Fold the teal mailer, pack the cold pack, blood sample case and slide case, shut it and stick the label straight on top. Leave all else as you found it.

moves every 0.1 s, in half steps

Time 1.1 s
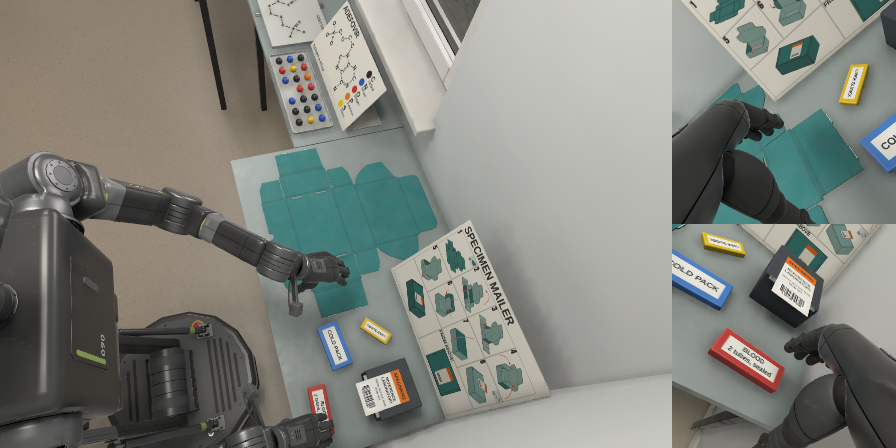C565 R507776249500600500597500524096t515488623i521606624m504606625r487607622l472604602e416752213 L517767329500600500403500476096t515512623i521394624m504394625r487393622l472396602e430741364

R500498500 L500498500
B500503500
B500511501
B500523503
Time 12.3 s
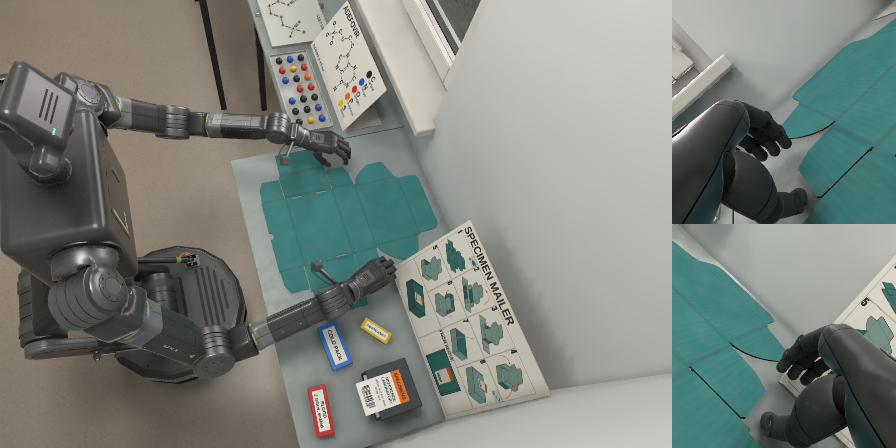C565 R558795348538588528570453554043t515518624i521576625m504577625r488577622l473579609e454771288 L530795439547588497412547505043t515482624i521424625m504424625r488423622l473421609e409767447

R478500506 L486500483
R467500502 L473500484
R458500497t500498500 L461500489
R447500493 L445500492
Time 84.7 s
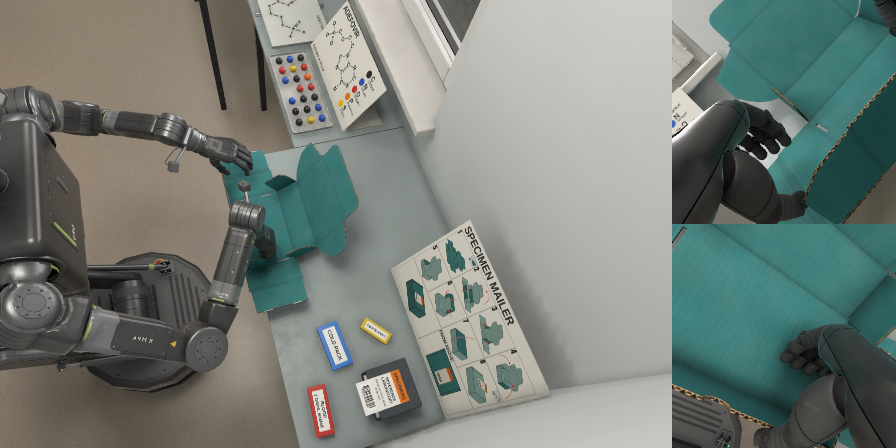C565 R468792364449585491583552518072t515503625i521590626m504591625r488591622l473590609e452751289 L453787421531595498405531510050t515485624i521421625m504421625r488420622l472418609e344768449

Rl498504499 L455504476499492517500
Rl499504499 L488504465499472514500
L525504471499460511500
L549502486501458510500
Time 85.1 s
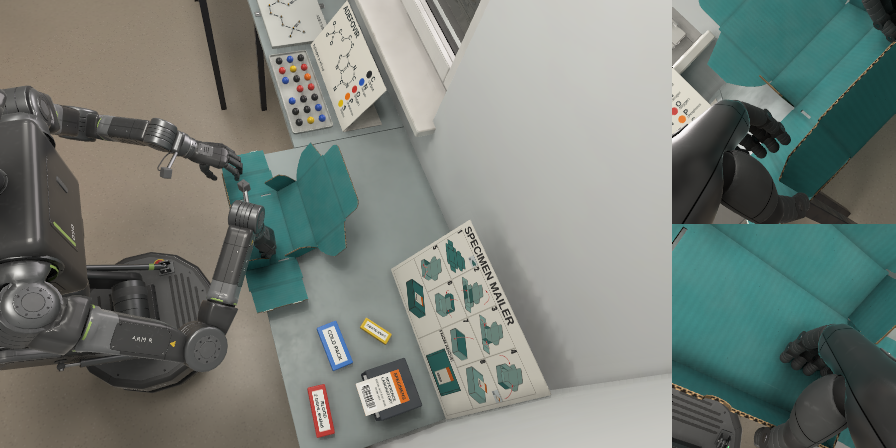C565 R467792364449585491584552518072t515503625i521590626m504591625r488591622l473593608e451751289 L448787416522598500402522497053t515487624i521419625m504419625r488418622l472416609e345773442

L565504499499460508500
Ri500509498 L574504499501464507500
Rt502508500 L575500485501474504500
Rl499500500 L570498465501484502500
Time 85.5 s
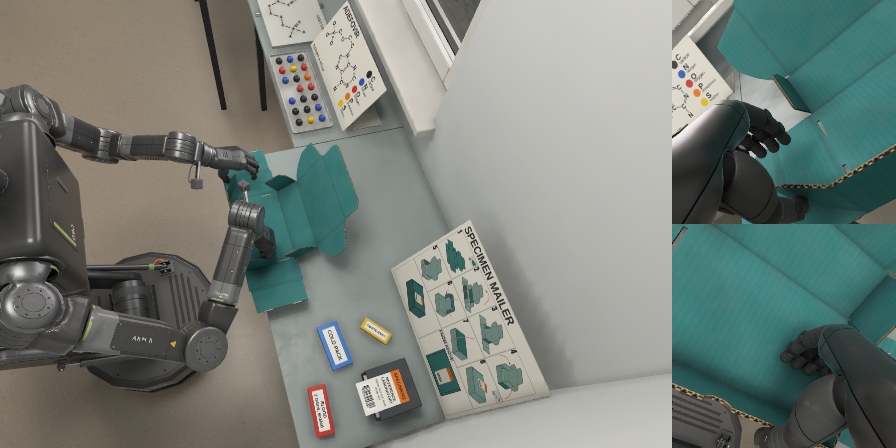C565 R467792364449585491583552518072t515503625i521591625m504591625r488591622l473594608e451751289 L460788415517599505405517473055t513489624i521419625m504419625r488418622l472416609e362779430

L556498446
Ri501509499 L540498430t502499501e547504456
Rl500499500 L517502422t503498501e533500477
L500506421t505498501e519498486
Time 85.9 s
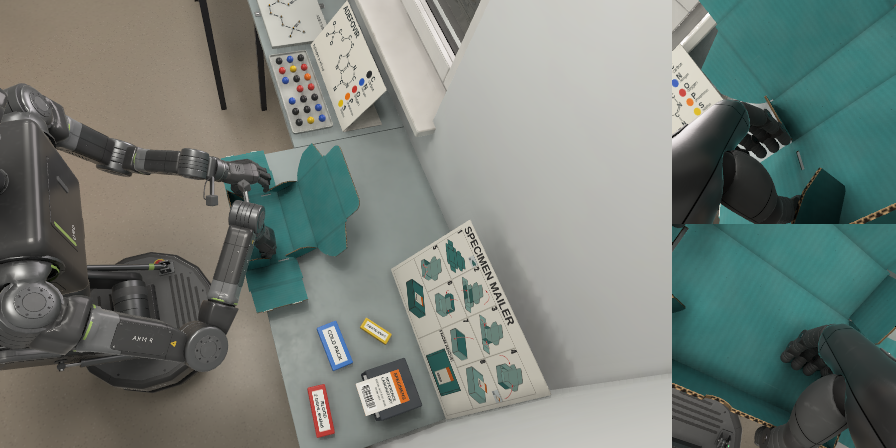C565 R468792364449585491583552518071t515504624i521591625m504591625r488591622l472593608e451751289 L468788403517598505406517471053t513487625i521419625m504419625r488418622l472416609e373779423

Rt501507501l500498501 L486510438e505500496
Ri501509500l499500500 L482510458t503501500e495502497
Rt501507501l500499501 L486508478
Rl499500500 L491508489t502506500
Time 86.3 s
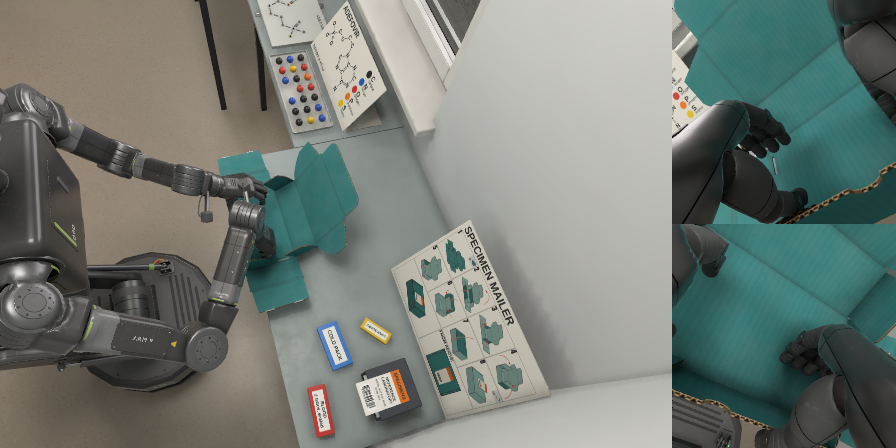C565 R467792364449585490583552518073t514502624i521589626m504591625r488591622l473591609e451751289 L466789395517598506406518470048t515482625i521419625m504419625r488418622l472416609e374779422

Ri501511499l498502499 Lt502508500
Rt504509501i501512498l498503499 L500504503t502509499
R499518496 L513498539t502510499
Rt504510501i501513498 L521492579t502511499
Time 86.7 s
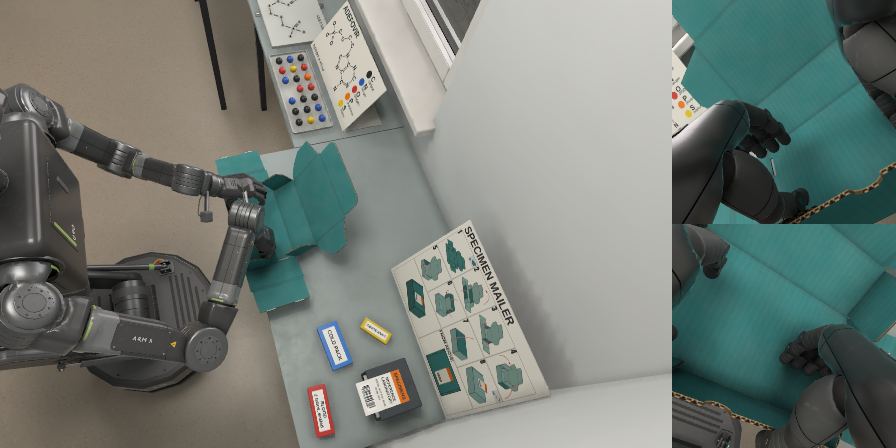C565 R467792364449585490583552518073t513502624i521589626m504591625r488591622l473593608e451751289 L466789396516599505406517471052t517486624i521419625m504419625r488418622l472416609e374779423

Rt505510501 L505488610500508494500t500508500
Rl498500500 L477490610502520490500t499501500r500501500l500501500
L457494596502530493500t498489500i499504500m500502500
Ri500513498l497500500 L455496573502534499500t499479498i499509499m500504499r500504500l500504500e425454603
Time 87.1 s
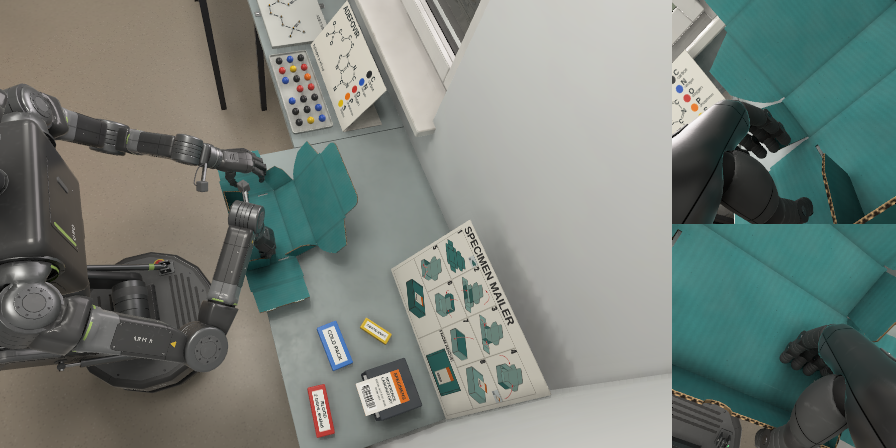C565 R467792364449585490583552518072t514503624i521590625m504591625r488591622l473593608e451751289 L463787416521598504404521481055t516490624i521420625m504419625r488419622l472417609e363774439

Rt505509501i500513498l498499500 L463500548501536507500t501470495i499514498m500507499r500503500
Rl498498501 L471504531502538514500t499501500i500501500m500501500l500501500
Ri501513498 L476506521503538519500t499505502i501499501m500500501r500503500l500503500
Rl498498501 L477508520503538519500t499510503i501498501m500501501
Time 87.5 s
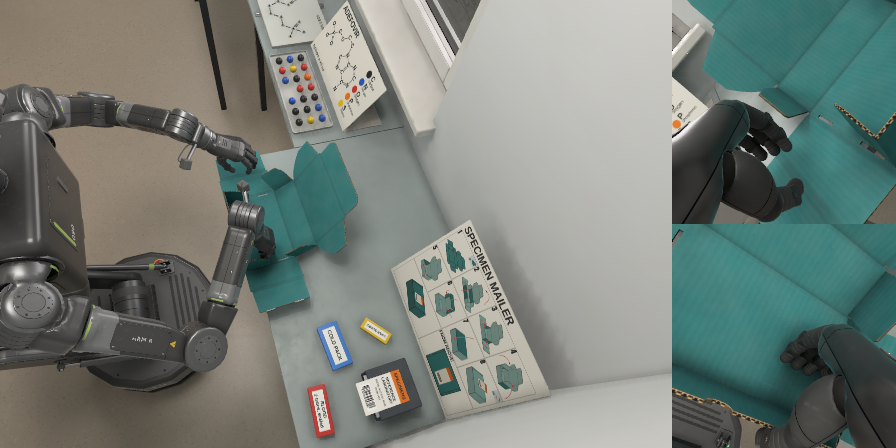C565 R467792364449585490583552519072t514504624i521590625m504591625r488591622l473593608e451751288 L456787423514599501401514507037t515477623i521427625m504423625r488422622l472420609e356764455

Rt505508501l498499500 L475508520503538519500t500501501i500501500m500500501r500505500l500505500
Ri501514498 L476508521501538520500t501490498i500505499m500503499r500506500l500505500
L477508520501538520500t500498500i500502500m500505500
Rl498500500 L477508520502538517500
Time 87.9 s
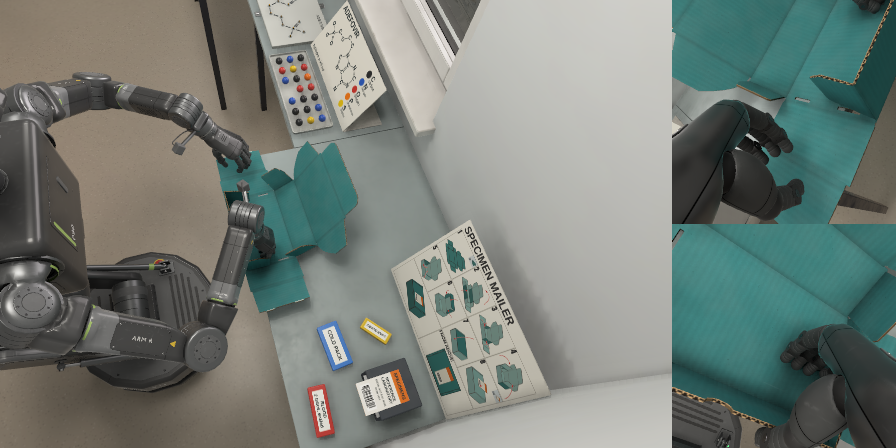C565 R467792364449585490583552519072t515504624i521591625m504591625r488591622l473590608e451751288 L451789427503600501404503529031t516474623i521430625m504425625r488428622l472426609e356756463

L476510518499540508500t500501500m499500500
Rl498499500 L476510515494542500500t501488497i500507499m500502499
Rl498499500 L475512517493542495500t500501500i500501500m500501500
Rt505507500l498498500 L476512518492542494500i500499500
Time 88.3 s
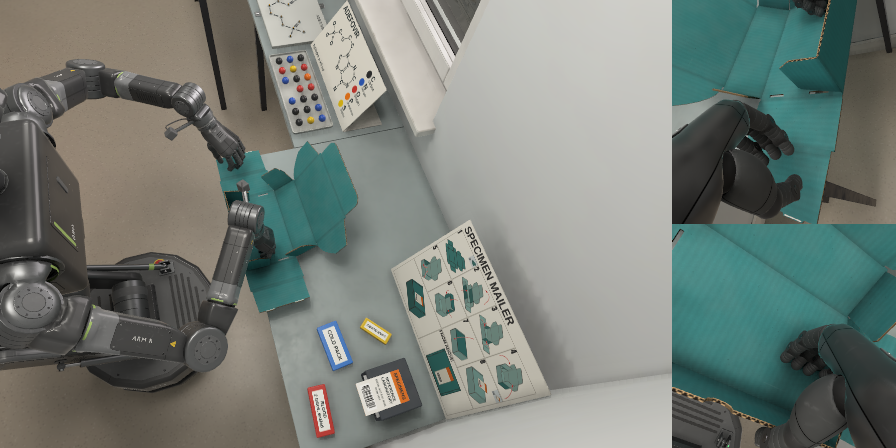C565 R467792364449585490583552519072t515504625i521591625m504591625r488591622l473588609e451751288 L444791430500600499418501557023t516469623i521433625m504429625r488429622l472427609e353750467

L478512517493542492500t499508502
Ri502514498l498499500 L478512517493542492500
Rt505505501 L478510517495542494500
Rl498499501 L478512517492540494500
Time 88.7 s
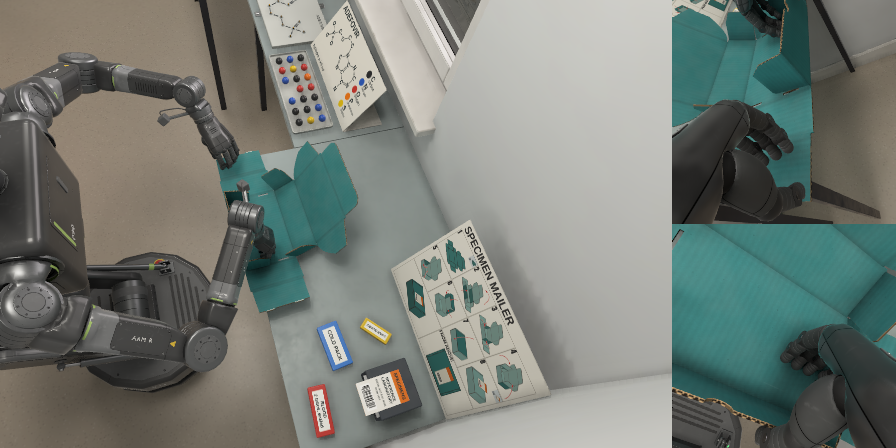C565 R467792364449585490583552518071t515505624i521590626m504591625r488591622l474586609e451751288 L439793434504600494437507578032t515477624i521430625m504429625r488429622l472427609e349747469

Rt505505501l498499501 L482512516489530491500
Rl498497501 L489512515484518488500
Rl498496501 L494512511477506486500
L498514510471500482500
